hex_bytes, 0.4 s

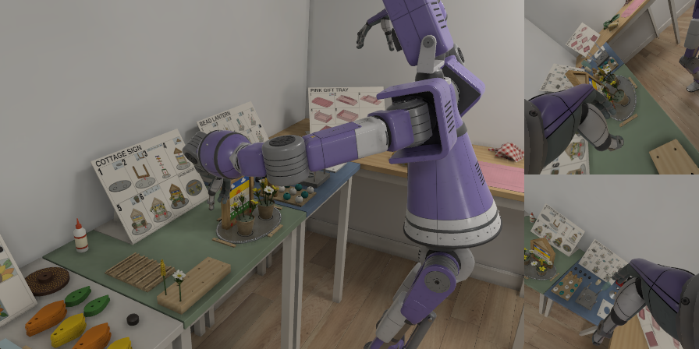R 402 210 1675, 0 100 0, -86 0 52, 96, tips 15 -12 123, 21 106 124, 4 106 125, -13 107 122. L -132 600 1215, -16 99 2, -45 -5 -89, 43, tips 16 -18 124, 24 -76 126, 6 -76 126, -10 -40 66. Base. Camera 799, 0 39 92, 100 0 0

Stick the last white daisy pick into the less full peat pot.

8008008008008008000008008008008008008008008008008008008008BACCA8AB7987DE4968CC800800800800800800800800800800800800800800800
